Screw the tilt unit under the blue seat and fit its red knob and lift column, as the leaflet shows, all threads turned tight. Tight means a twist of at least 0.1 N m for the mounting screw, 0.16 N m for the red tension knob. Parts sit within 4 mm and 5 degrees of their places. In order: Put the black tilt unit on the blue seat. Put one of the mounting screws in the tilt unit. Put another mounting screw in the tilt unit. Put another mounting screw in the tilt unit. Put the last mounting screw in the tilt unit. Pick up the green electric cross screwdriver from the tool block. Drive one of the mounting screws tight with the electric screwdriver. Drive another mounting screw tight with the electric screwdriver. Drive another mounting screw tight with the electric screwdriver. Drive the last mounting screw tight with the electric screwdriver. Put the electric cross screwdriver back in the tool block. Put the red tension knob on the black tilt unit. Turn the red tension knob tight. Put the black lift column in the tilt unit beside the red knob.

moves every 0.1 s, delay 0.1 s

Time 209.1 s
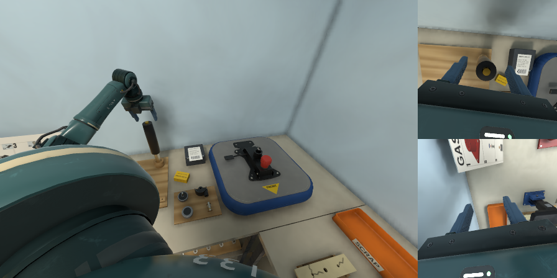C537 R684579217500600501405501470062e623544177 L425585401498594534600500505078e404565317 E540537

L501535499
L500534499
L500526500
L500516500
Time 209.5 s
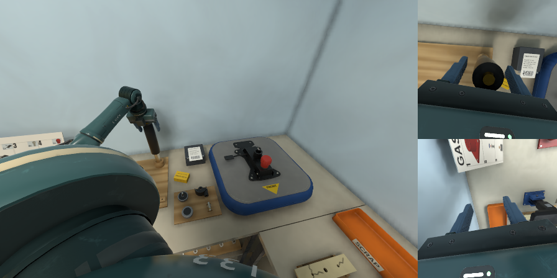C537 R684579217500600501405501470062e623544177 L426600400498594534600500505078e404572313 E540537

L500507500
hold
hold
L500500500500500500464
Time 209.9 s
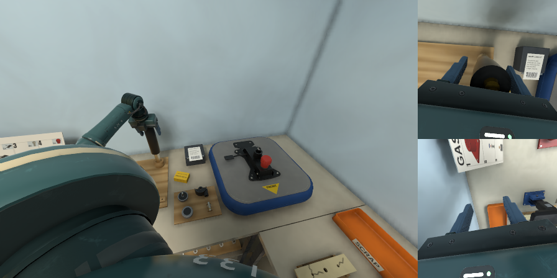C537 R684579217500600501405501470062e623544177 L425604400498594534600500505078e404574312 E540537

hold
hold
hold
hold
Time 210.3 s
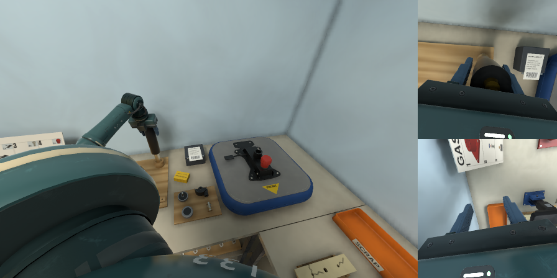C537 R684579217500600501405501470062e623544177 L425604400498594534600500505054e404574312 E540537

hold
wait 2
L500500500500500500490
Le506508502
Le510514503
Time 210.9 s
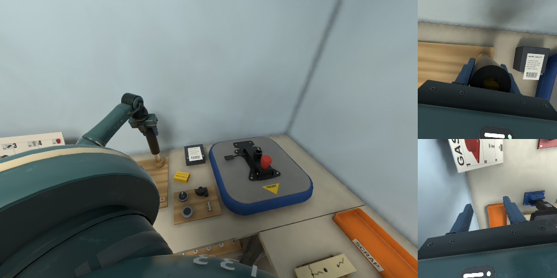C537 R684579217500600501405501470062e623544177 L425604400498594534600500505049e404574312 E540537

L500498500e509511503
L500495500e503502502
L500489500e498493503
L500478500
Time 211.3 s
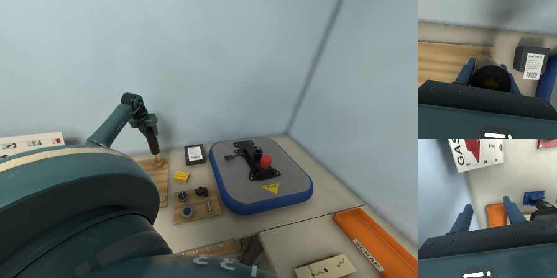C537 R684579217500600501405501470062e623544176 L425604400498594534600500505049e407578313 E540537

L500468500
L501462499
L506464498501501500500
L529470496501505500500
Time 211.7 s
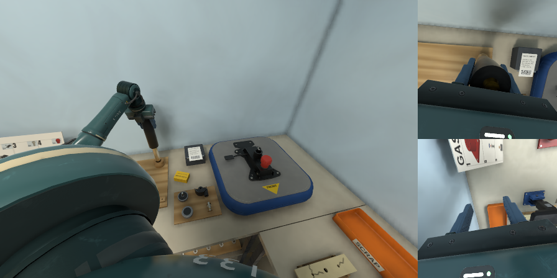C537 R684579217500600501405501470062e623544176 L426591400498594534600500505049e406572315 E540537

L550477494500508501500
L558480494500509500500
L555481494501509500500e507478516
L550482493501508500500
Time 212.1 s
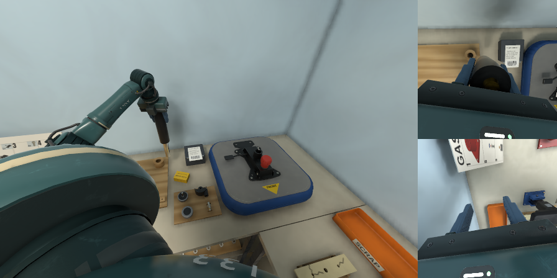C537 R684579217500600501405501470062e623544176 L446583398502594534600500494049e407563321 E540537

L547483493500507499500
L548483494500508499500
L552482494501509500500e534507523
L555482494501509500500e534501522
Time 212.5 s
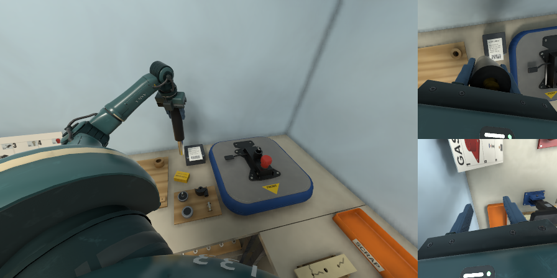C537 R684579217500600501405501470062e623544176 L467577395505594533598501482049e415560329 E540537

L554481494501509499500e531492520
L553481494500509499500e530488518
L553482493500509499500e533488517
L553482493501508499500e534488515
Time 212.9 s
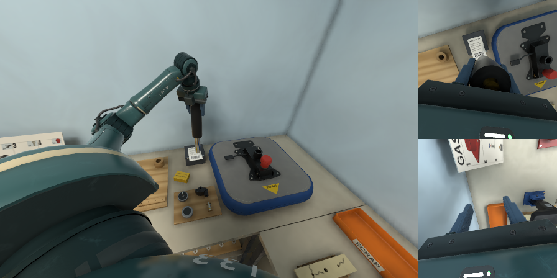C537 R684579217500600501405501470062e623544176 L490571393509594532595501470049e429557338 E540537

L553482494501508499500e534485513
L552481494501509499500e538483512
L552481493500509500500e538482509
L553482493500508500500
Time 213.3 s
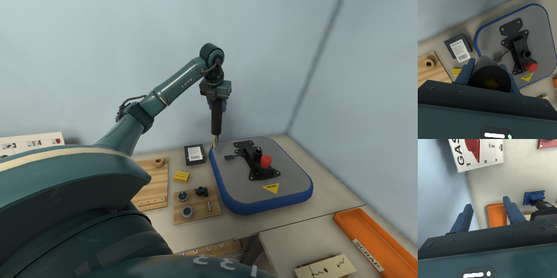C537 R684579217500600501405501470062e623544176 L513565390514594531591500457049e445552344 E540537

L553482493501508499500
L552484493501509499500
L551486493501509500500
L551488493501508500500
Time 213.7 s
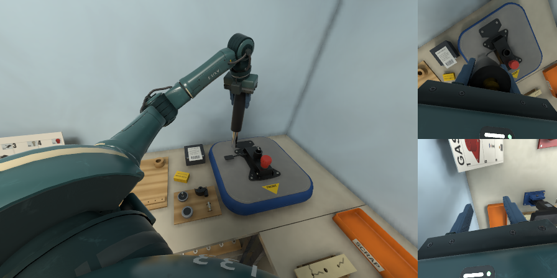C537 R684579217500600501405501470062e623544176 L536560388518594528584500446049e464545346 E540537

L551490493500508499500
L547493493500508499500
L541494494501507500500
L529495496501505500500
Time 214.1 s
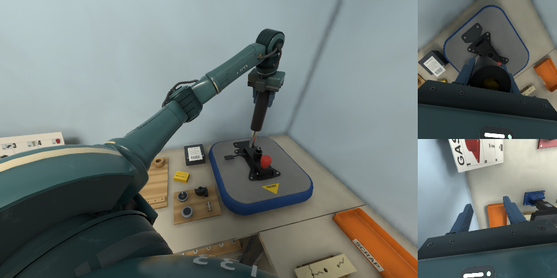C537 R684579217500600501405501470062e623544176 L558557385521594526577500437049e483539342 E540537

L518496497500503499500
L508496498
L502496499500501500500
hold
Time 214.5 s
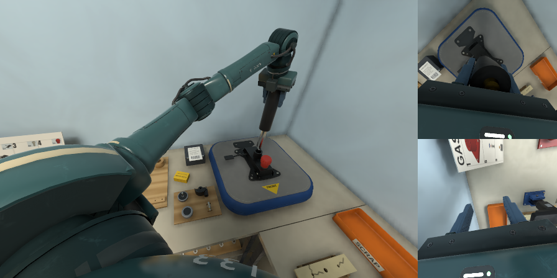C537 R684579217500600501405501470062e623544176 L565557384523594525575500434049e492536339 E540537

L499497499
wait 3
L499496498
hold
hold
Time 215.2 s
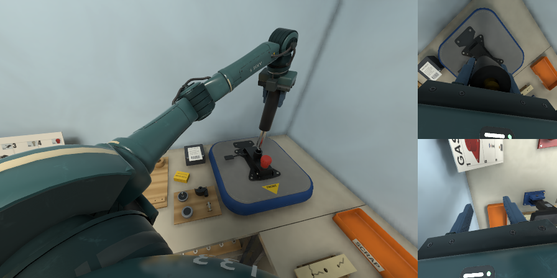C537 R684579217500600501405501470062e623544176 L565557384522594525574500433049e492536339 E540537

L499497499
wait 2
L500499499
L500502500
L501507500
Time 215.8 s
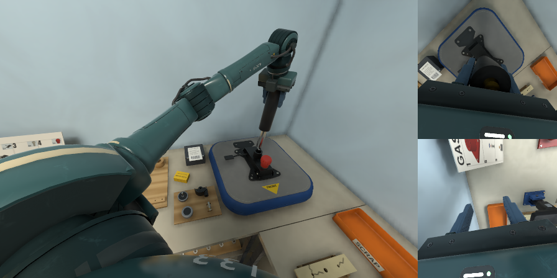C537 R684579217500600501405501470062e623544176 L565558384522594525574500433049e492536339 E540537

L501509500
L501510500
L501508500
L501505500
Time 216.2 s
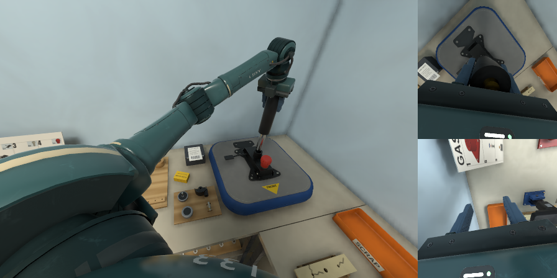C537 R684579217500600501405501470062e623544176 L566563385522594525574500433049e492539339 E540537

L500501500
hold
hold
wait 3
L499498499
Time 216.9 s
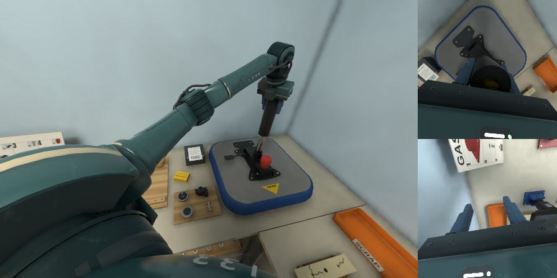C537 R684579217500600501405501470062e623544176 L566565385522594525574500433049e492540339 E540537

L500499499
L500500499
L500500498
L499501498
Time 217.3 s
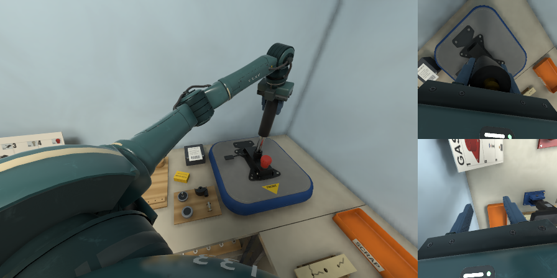C537 R684579217500600501405501470062e623544176 L566566385522594525574500433049e492541339 E540537

L499502499
L499502500
L499501499
L499501499
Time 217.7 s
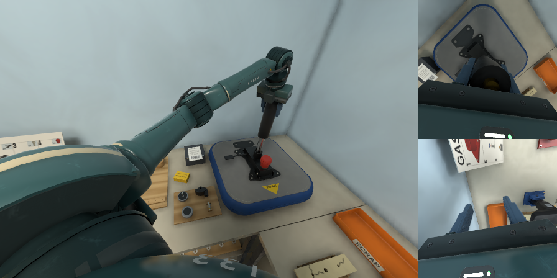C537 R684579217500600501405501470062e623544176 L566568385522594525574500433049e491542339 E540537

L500502499
L500502499
L499502498
L499502498
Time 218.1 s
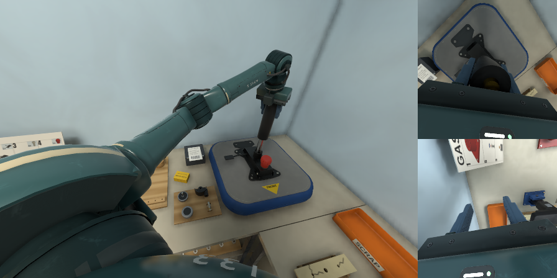C537 R684579217500600501405501470062e623544176 L566570385522594525574500433049e491543340 E540537

L499502499
L500502499
L500502499
L499502499
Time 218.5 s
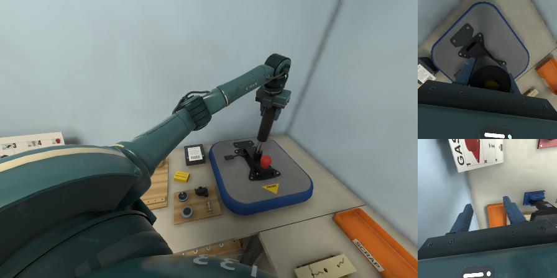C537 R684579217500600501405501470062e623544176 L566573385522594525574500433049e490545340 E540537

L499501499
L499502499
L500502499
L499502499
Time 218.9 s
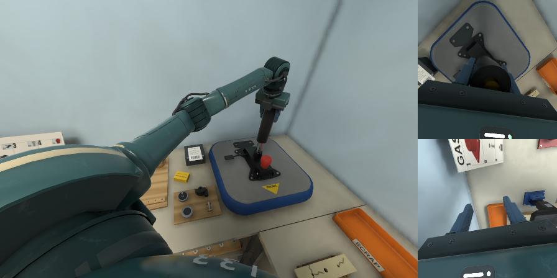C537 R684579217500600501405501470062e623544176 L566575385523594526574500433049e490546340 E540537

L500503499
hold
L500498500
hold
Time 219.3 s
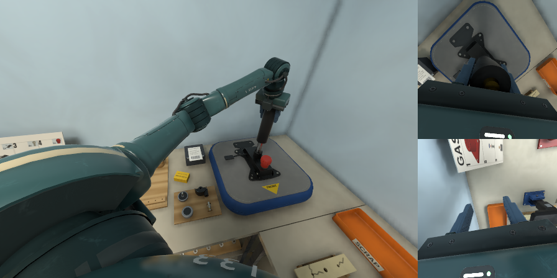C537 R684579217500600501405501470062e623544177 L566575385523594526574501433049e490546340 E540537

hold
hold
hold
hold
L499500500500500500527
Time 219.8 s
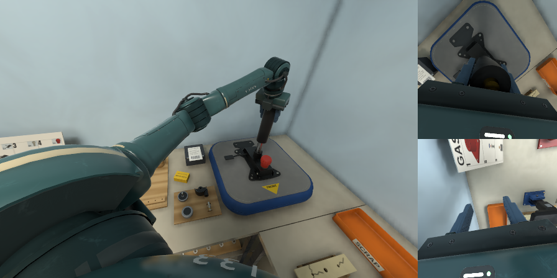C537 R684579217500600501405501470062e623544177 L566575385522594526574500433049e490546340 E540537

hold
hold
hold
L500501500
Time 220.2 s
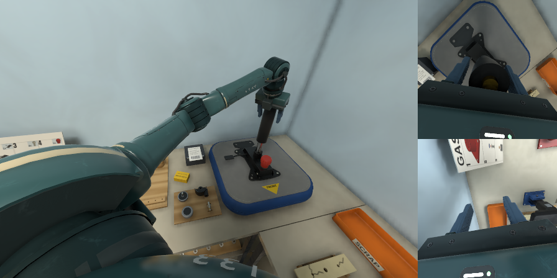C537 R684579217500600501405501470062e623544177 L566574386523594526574500433074e490546340 E540537

hold
hold
hold
hold
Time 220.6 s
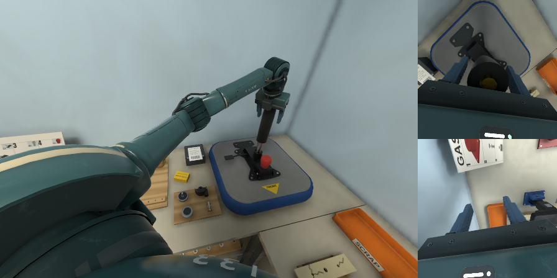C537 R684579217500600501405501470062e623544177 L566575386522594526574500433076e490546340 E540537

hold
L501501500
hold
hold
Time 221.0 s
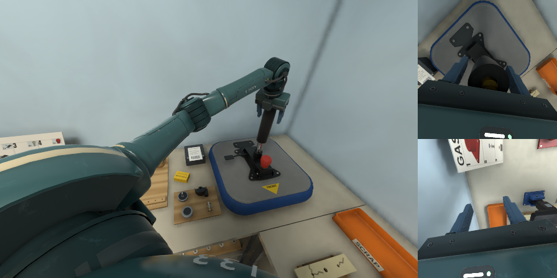C537 R684579217500600501405501470062e623544177 L566575386522594526574500433076e490546340 E540537

hold
L497496496
L492493492
L485487485
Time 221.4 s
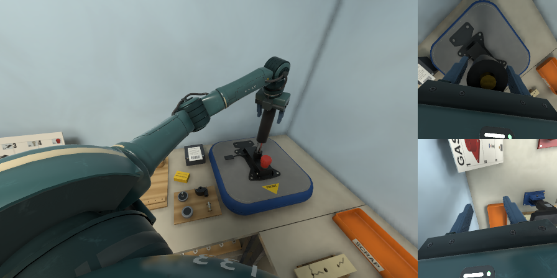C537 R684579217500600501405501470062e623544177 L565574384522594526574501433076e489546340 E540537

L480482479
L478479475
L477481474500500499500
L475491471503504496500
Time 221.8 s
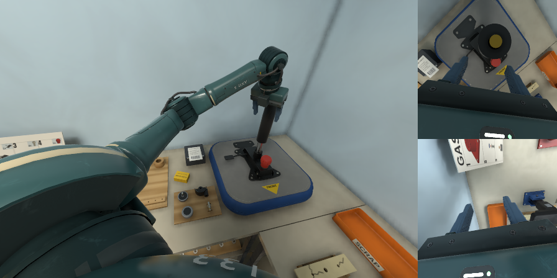C537 R684579217500600501405501470062e623544177 L557566375523594526574500433076e480547343 E540537

L473502469506508493500
L473512469508511490500
L475515470509512489500
L482513476507510491500
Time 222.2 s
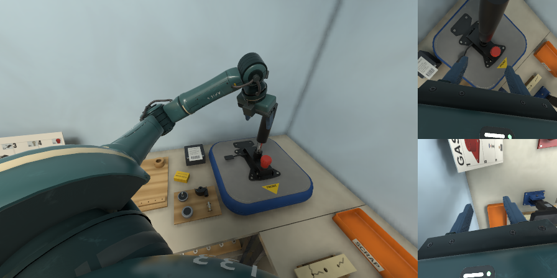C537 R684579217500600501405501470062e623544177 L545568362537587532566500425076e462553345 E540537

L489509484504507494500
L495504492502503497500
hold
hold
